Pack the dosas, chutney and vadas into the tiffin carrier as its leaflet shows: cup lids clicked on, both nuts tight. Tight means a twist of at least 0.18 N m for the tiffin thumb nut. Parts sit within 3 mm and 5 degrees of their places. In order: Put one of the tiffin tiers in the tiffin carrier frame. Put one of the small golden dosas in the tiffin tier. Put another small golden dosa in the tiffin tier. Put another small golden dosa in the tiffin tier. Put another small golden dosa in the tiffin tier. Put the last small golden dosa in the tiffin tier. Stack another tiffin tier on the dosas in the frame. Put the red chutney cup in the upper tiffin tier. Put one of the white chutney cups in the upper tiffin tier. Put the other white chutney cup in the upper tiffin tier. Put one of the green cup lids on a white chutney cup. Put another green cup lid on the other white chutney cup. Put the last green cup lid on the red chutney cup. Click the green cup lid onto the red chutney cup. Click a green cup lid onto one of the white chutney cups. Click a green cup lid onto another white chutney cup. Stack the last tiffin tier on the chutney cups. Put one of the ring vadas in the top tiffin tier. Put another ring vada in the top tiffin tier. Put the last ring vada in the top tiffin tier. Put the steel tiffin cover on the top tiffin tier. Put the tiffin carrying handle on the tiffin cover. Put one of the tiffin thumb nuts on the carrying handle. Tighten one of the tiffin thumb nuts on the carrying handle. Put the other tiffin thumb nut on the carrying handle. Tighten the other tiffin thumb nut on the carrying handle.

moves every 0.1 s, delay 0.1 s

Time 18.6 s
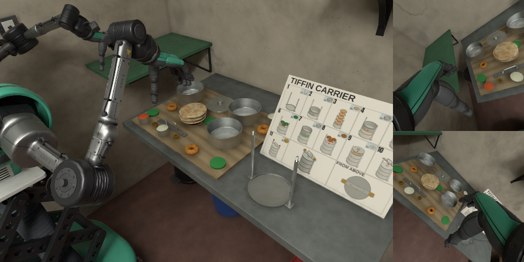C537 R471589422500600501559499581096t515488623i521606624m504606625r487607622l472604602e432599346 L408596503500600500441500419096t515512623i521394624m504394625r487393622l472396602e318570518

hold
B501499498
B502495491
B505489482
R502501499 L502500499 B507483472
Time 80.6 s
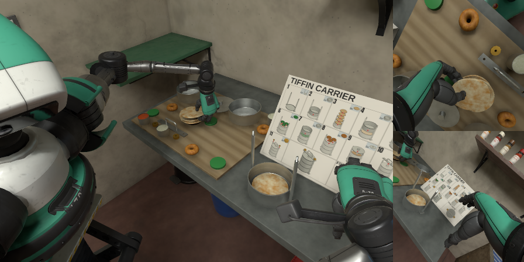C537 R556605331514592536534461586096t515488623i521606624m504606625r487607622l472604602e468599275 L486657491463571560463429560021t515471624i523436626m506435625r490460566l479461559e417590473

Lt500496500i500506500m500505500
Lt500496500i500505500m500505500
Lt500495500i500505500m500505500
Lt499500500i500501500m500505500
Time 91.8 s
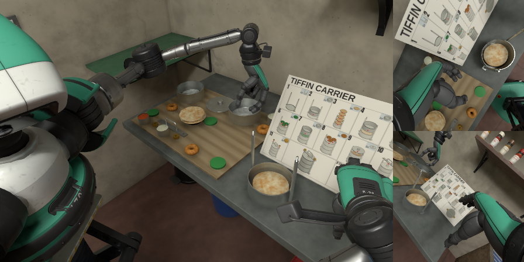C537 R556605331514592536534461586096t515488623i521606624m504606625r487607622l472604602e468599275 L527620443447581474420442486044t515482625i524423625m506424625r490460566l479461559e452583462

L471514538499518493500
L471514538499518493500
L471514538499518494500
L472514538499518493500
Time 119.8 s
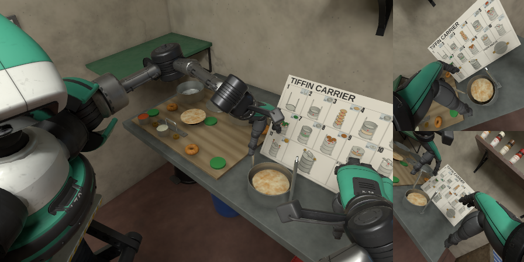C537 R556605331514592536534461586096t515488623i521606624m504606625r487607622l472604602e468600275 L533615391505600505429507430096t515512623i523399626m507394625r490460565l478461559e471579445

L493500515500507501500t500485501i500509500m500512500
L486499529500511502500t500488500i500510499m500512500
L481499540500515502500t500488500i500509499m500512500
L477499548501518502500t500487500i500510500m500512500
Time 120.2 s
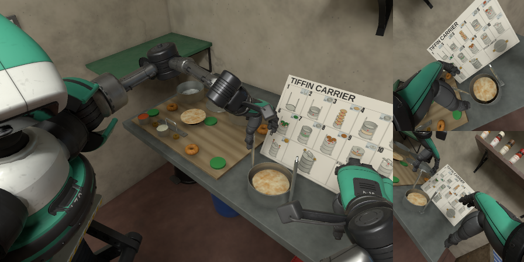C537 R556606331514592536534461586096t515488623i521606624m504606625r487607622l472604602e468600275 L531615397504600505423506436075t515496624i523408626m507405625r490460566l478461559e465580452

L476500550501520503500t500492500i500512500m500512500
L476501550500520503500t500495500i500510500m500511500
L477503549500520503500t500497500i500505500m500505500
L477506548501520503500t500499500i500501500m500501500
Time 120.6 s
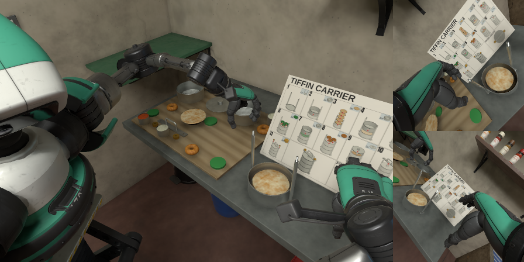C537 R556605331514592536534461586096t515488623i521606624m504606625r487607622l472604602e468600275 L521616417502600505409504459050t515485624i523421625m507420626r490460566l478461559e441584468

L477509548501520503500t501489499i500505500m500505499r500500499l501500499
L477512548500519503500t500501500i500501500m500501500r500500501l501500500e440514507
L478514548500519503500t500501500m500501500r500500501
L478516548500520503500
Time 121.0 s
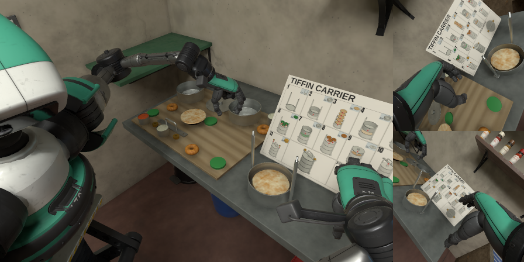C537 R556605331514592536534461586096t515488623i521606624m504606625r487607622l472604602e468599275 L511619437499600505401500486039t516479624i523425625m507424625r490460565l479461559e415589473

L477518548501520503500
L478517548501520502500e466511494
L478516547501520502500
L478517547501520503500
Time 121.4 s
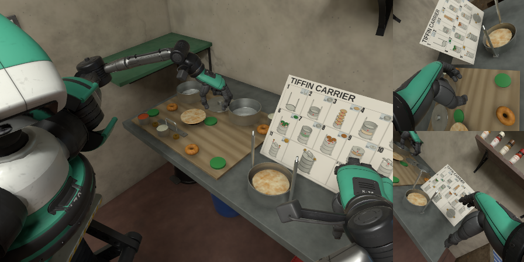C537 R556605331514592536534461586096t515488623i521606624m504606625r487607622l472604602e468599275 L502626456497600506401497514044t515482624i523424625m507424625r490460566l479461559e398593471

L477517547501520503500
L478517547501520503500e495508498
L478517547501520503500
L478517547501520503500
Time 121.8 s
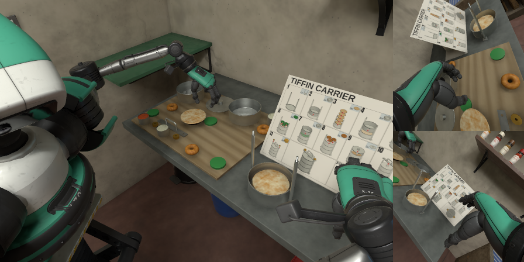C537 R556605331514592536534461586096t515488623i521606624m504606625r487607622l472604602e468599275 L493633475496600508409493541044t515482624i523424625m507424625r490460566l479461559e393596470

L478516548501520503500
L477517547501520503500
L478517547501521503500
L478517547502520503500
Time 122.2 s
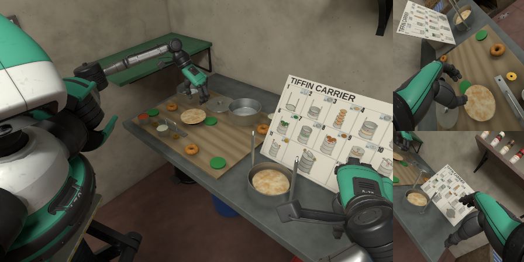C537 R556605331514592536534461586096t515488623i521606624m504606625r487607622l472604602e468599275 L483640495495599510424490565044t515482624i523424625m507424625r490460566l479461559e397596471

L478516547502520503500
L478517546502520503500
L480517543501519503500
L485516531501515503500
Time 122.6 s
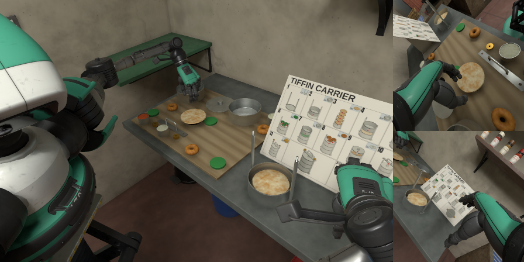C537 R556605331514592536534461586096t515488623i521606624m504606625r487607622l472604602e468599275 L474647514495599512446487583044t515482624i523424625m507424625r490460566l479461559e408594473

L492515518502511502500
L497510507502507502500
L499504502
hold
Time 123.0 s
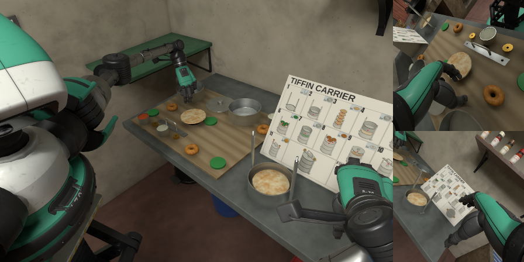C537 R556606331514592536534461586096t515488623i521606624m504606625r487607622l472604602e468599275 L470653523494599514461485591044t515482624i523424625m507424625r490460566l479461559e420592473

hold
hold
hold
L499507501
L499515502
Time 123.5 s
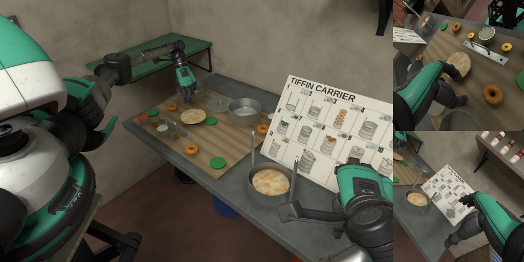C537 R556605331514592536534461586096t515488623i521606624m504606625r487607622l472604602e468599275 L470654523494599515462484591044t515482624i523424625m507424625r490460566l479461559e421592473

L499519502
L500516500
L503511494
L505504487
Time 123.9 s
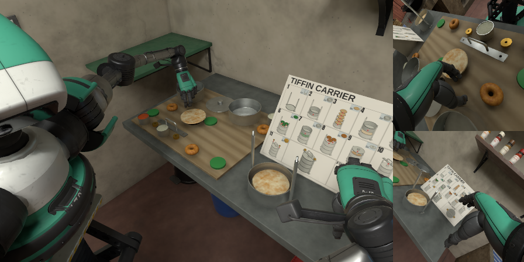C537 R556606331514592536534461586096t515488623i521606624m504606625r487607622l472604602e468599275 L469660523494599515462484591044t515482624i523424625m507424625r490460566l479461559e424592472

L505495486
L505489486501500500500t500498500i500503500m500503500
L508489480507500503500t500495500i500505500m500505500e472506500
L511490472513500506500m500505500e468504500
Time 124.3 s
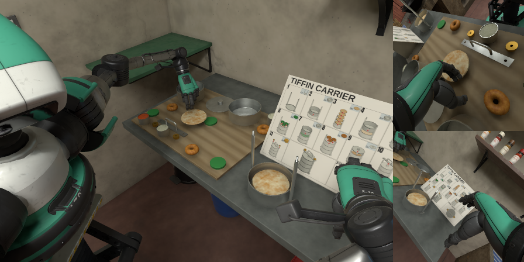C537 R556605331514592536534461586096t515488623i521606624m504606625r487607622l472604602e468599275 L472660518494599515462484591043t515482624i523424625m507424625r490460566l479461559e417593473

L514491467517500506500t500496500i500504500m500504500
L514494464518500507500t500493499i500504499m500504499r500500499
L516498463518500507500t500499500i500501500m500501500r500500499
L516500462518500507500t500495499i500503499m500503499
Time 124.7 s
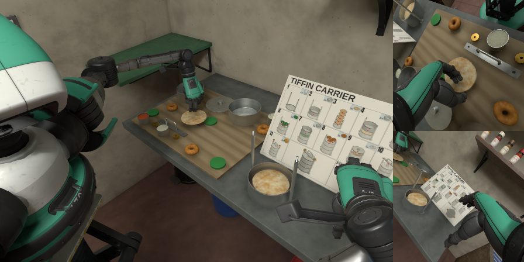C537 R556605331514592536534461586096t515488623i521606624m504606625r487607622l472604602e468600275 L476656507485592536464461585031t515476624i523430625m507430625r490460566l479461559e407593473

L516502461518500507500t500502500i500499500m500499500r500500501
L516503461517500507500
L513503468514500506500m500498501
L509502477510500504500
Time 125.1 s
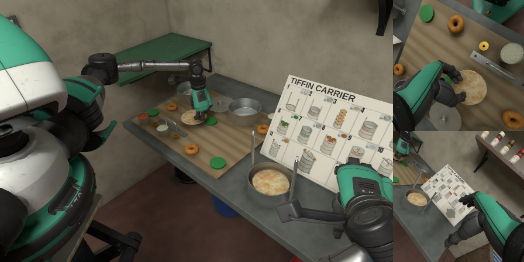C537 R556605331514592536534461586096t515488623i521606624m504606625r487607622l472604602e468600275 L483656492476577558470437571030t515475624i523431625m507431625r490460566l479461559e410590473

L504502488
hold
L500500500500500500500
L500499500
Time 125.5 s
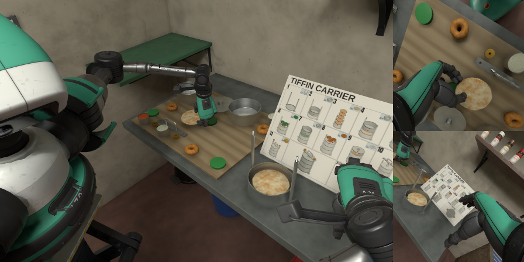C537 R556606331514592536534461586096t515488623i521606624m504606625r487607622l472604602e468600275 L485657486473571565472429565032t515476624i523430625m507430625r490460566l479461559e414589473

hold
L500501500
L499507501
L498515503
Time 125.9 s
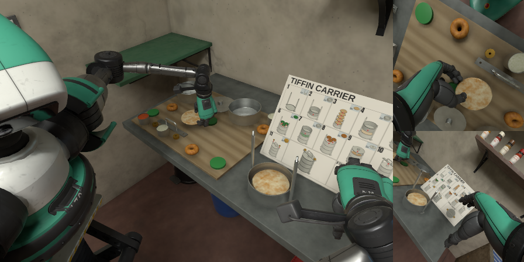C537 R556605331514592536534461586096t515488623i521606624m504606625r487607622l472604602e468600275 L485657486473571565472429565032t515476624i523430625m507430625r490460566l479461559e414589473

L499518503
L499518503
L497511506e500503501
L495504509e496504500
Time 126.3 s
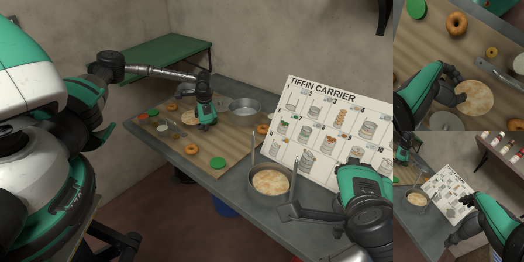C537 R556605331514592536534461586096t515488623i521606624m504606625r487607622l472604602e468600275 L485664488472571565472429565032t515476624i523430625m507430625r490460566l479461559e415589473

L495496509
L496492507
L498488506
L498489505
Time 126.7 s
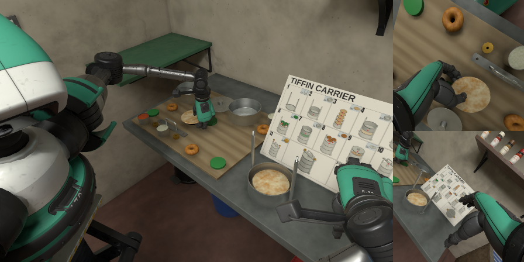C537 R556605331514592536534461586096t515488623i521606624m504606625r487607622l472604602e468600275 L483663491473571565472429565032t515476624i523430625m507430625r490460566l479461559e413590473

L499493504
hold
hold
Lt500498501i500501501m500503500
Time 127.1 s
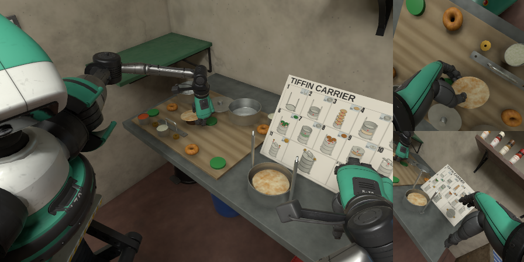C537 R556605331514592536534461586096t515488623i521606624m504606625r487607622l472604602e468600275 L483660492473571565472429565032t515476624i523430625m507430625r490460566l479461559e412590473

Lt500496501i500503501m500505500
Lt500496500i500504500m500506500
Lt500494500i500506500m500506500
Lt500495500i500506500m500506500
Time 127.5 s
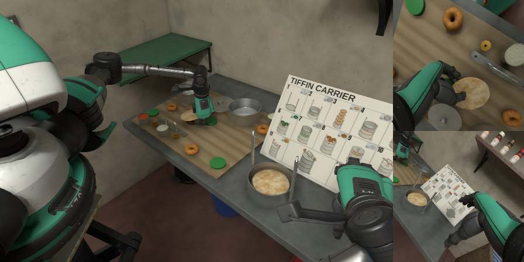C537 R556605331514592536534461586096t515488623i521606624m504606625r487607622l472604602e468600275 L483660492473571565472429565024t515473625i523433626m507435626r490460566l479461559e412590473

Lt500496500i500506500m500506500
Lt500495500i500506500m500506500
Lt500495500i500506500m500506500
Lt500495500i500506500m500506500
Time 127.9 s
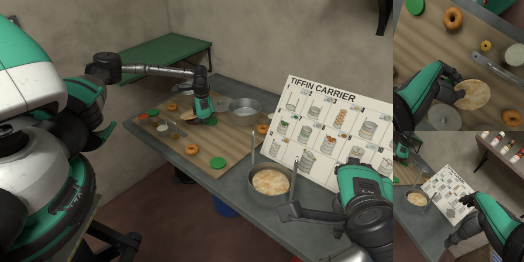C537 R556605331514592536534461586096t515488623i521606624m504606625r487607622l472604602e468600275 L483660492473571565472429565010t515467625i523441626m507442626r490460566l479461559e412590473

Lt500495499i500507499m500506499
Lt500497499i500502499m500502499
Lt500492498i500503499m499503498r500500498l500500499
Lt501487496i499503498m499505497r500500497l500500497
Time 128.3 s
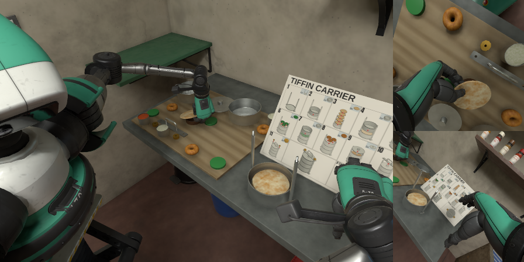C537 R556605331514592536534461586096t515488623i521606624m504606625r487607622l472604602e468600275 L483660492473571565472429565006t515466625i524445626m507446626r490460566l479461559e412590473

Lt501486495i499505498r500500497
L499498500i499506498m500507497r500500497l501500497
L499491502t501488496r500500497
L498484504r500500497l501499498
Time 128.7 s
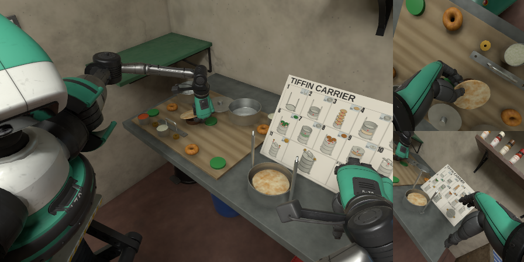C537 R556605331514592536534461586096t515488623i521606624m504606625r487607622l472604602e468600275 L483660492473571565472429565003t515463624i524445625m507446626r490460562l479461556e412590473

L497477508m499506497r500500497l500500498
L495475511
L495477512t501487496r500499497l500500498
L495483511
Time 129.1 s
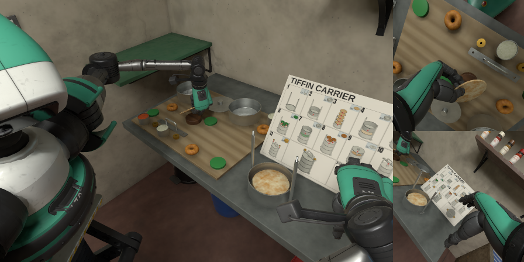C537 R556605331514592536534461586096t515488623i521606624m504606625r487607622l472604602e468600275 L481651496473571565472429565002t515464624i524447625m506448625r490460559l479461554e409590473

L497490506
Lr499499498l500499499
L500499500
hold
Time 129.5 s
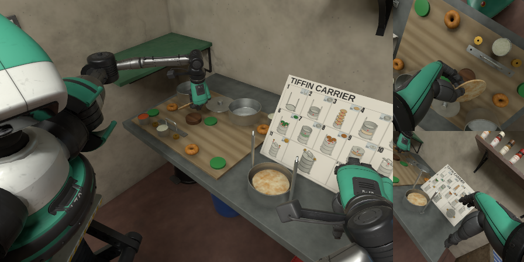C537 R556605331514592536534461586096t515488623i521606624m504606625r487607622l472604602e468600275 L480647498473571565472429565002t515464624i524447625m506447625r490459557l479459552e408590473

Lr500498499l500499499
hold
L500495500
L500486500
L504476498500497500500
L512469495500492500500
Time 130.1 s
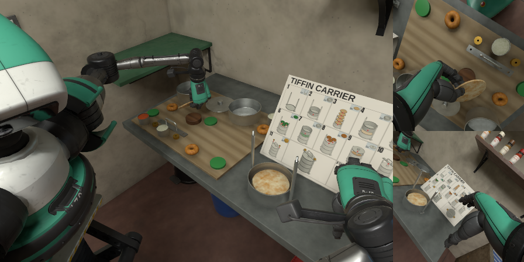C537 R556606331514592536534461586096t515488623i521606624m504606625r487607622l472604602e468600275 L480645498473571565472429565002t515464624i524447625m506447625r490457556l478458551e408589473

L520470492500486501500
L526478490500482501500
L529485490501480500500
L529488490501480500500m500504498
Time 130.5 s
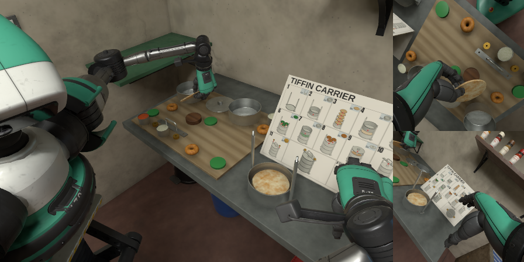C537 R556605331514592536534461586096t515488623i521606624m504606625r487607622l472604602e468600275 L487634495462571559462430560002t515464624i524447625m506447625r490457556l478458551e417588473

L528488489500480500500
L527488488500481500500
L526488488501481500500
L524488487501480500500
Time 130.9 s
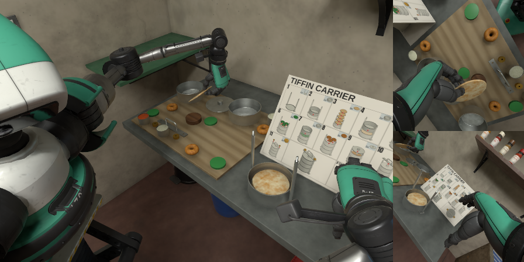C537 R556605331514592536534461586096t515488623i521606624m504606625r487607622l472604602e468600275 L498629490446571546446429547002t515463624i524446625m507447625r490457556l478458551e432587471

L522488485501480499500
L520487484500480499500e522493492
L518488483500481500500e520491491
L516487482501481500500e518492491
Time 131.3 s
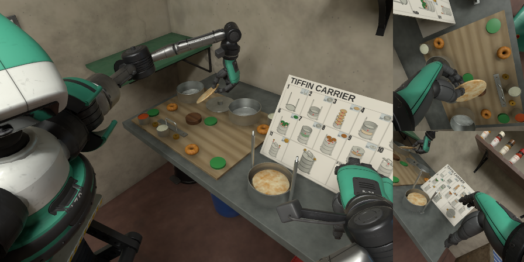C537 R556606331514592536534461586096t515488623i521606624m504606625r487607622l472604602e468600275 L507625484436571529435429529002t515463624i524446625m507447625r490457556l478458551e443585467

L515488481501481500500
L513488480500480500500
L512488479500480500500
L510488478500480500500t502487496i498505498m499504499
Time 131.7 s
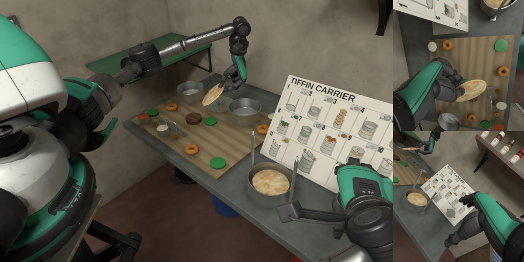C537 R556606331514592536534461586096t515488623i521606624m504606625r487607622l472604602e468600275 L513620476430571510430429510002t515463624i524446625m507447625r490457556l478458551e450582464

L509488477500480500500
L509488476500480500500
L509488476500481500500
L509488476500480500500
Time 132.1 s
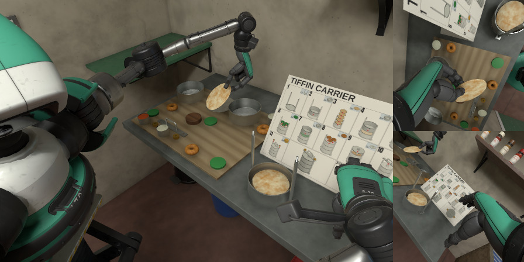C537 R556605331514592536534461586096t515488623i521606624m504606625r487607622l472604602e468600275 L517615466430571490430429490002t516463624i523446625m506447626r490457556l478458551e453581462

L508488477500480500500
L508488477500480500500
L508488476500480500500
L508488475500480500500
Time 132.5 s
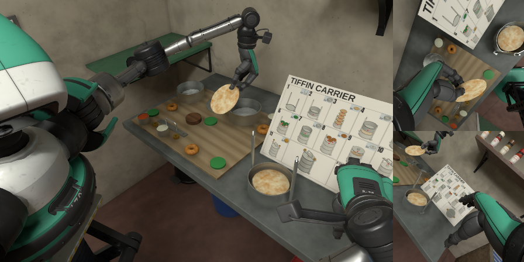C537 R556605331514592536534461586096t515488623i521606624m504606625r487607622l472604602e468600275 L521610455435571471436429471002t516463624i523446625m506447626r490457556l478458551e455580460

L510488472500480500500
L513489468500480500500
L517490461499483500500
L522493454500489500500e518492483
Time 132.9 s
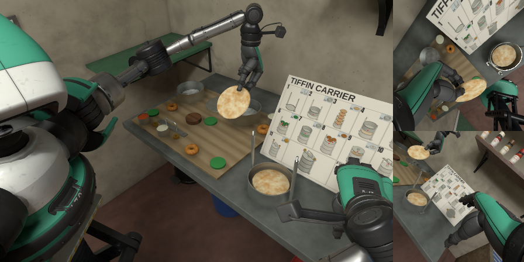C537 R556605331514592536534461586096t515488623i521606624m504606625r487607622l472604602e468600275 L526605443446571454446429454002t516463624i523446625m506447626r490457556l478458551e458579458

L526496450500494500500
L528498449
L528500449
L528500449
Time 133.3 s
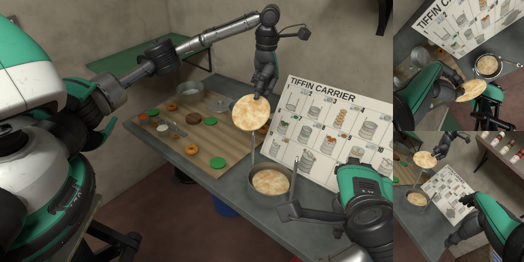C537 R556605331514592536534461586096t515488623i521606624m504606625r487607622l472604602e468599275 L537604424451571449452429448002t516463624i523446625m506447626r490457556l478458551e467576449

L524511457
L517530470
L509547485e503516498
L503555495
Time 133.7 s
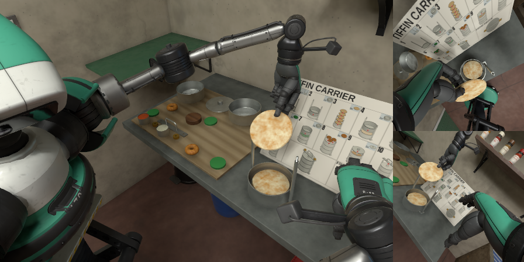C537 R556606331514592536534461586096t515488623i521606624m504606625r487607622l472604602e468599275 L547609406451571449452429448002t516463624i523446625m506447626r490457556l478458551e477577436

L500555501
L499554502
L499544500
L499532500
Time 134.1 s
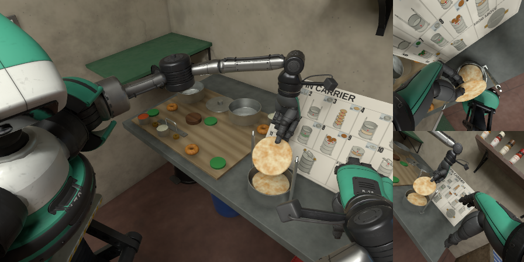C537 R556605331514592536534461586096t515488623i521606624m504606625r487607622l472604602e468599275 L548631405451570448452429448002t516463624i523446625m506447626r490457556l478458551e476586438

L500517500
L500507500
hold
hold
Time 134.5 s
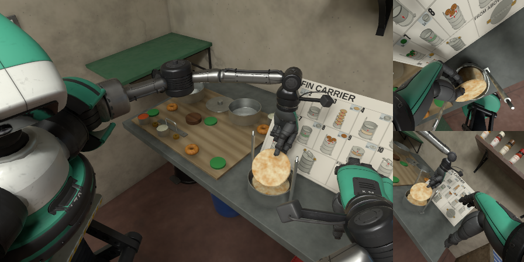C537 R556605331514592536534461586096t515488623i521606624m504606625r487607622l472604602e468599275 L548641405452571448452429448002t516463624i523446625m506447626r490457556l478458551e476589439

hold
L497504497501500498500
L495510494502500497500
L496514495
